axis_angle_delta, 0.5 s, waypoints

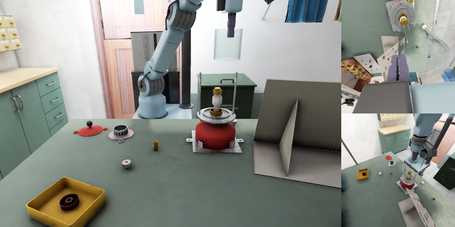R 508 309 371, 1 1 -100, -100 1 -1, 3. Base. Camera 1184 180 405, -92 -7 -39, -6 100 -3

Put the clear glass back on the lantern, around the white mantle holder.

position: 1.3 -2.5 -5.3; rotation: -0.08 0.02 1.00 1.1; gripper: 0.0
base: 0.0 0.0 0.0
